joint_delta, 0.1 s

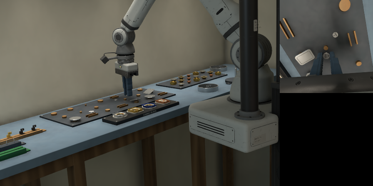R joints -27 31 111 0 38 122, 503 222 29, 0 0 -100, 100 -8 0, 15. Torso joints 486. Camera -1034 1130 454, 82 -52 -23, -54 -84 -6

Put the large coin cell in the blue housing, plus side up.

R479452542500507521499
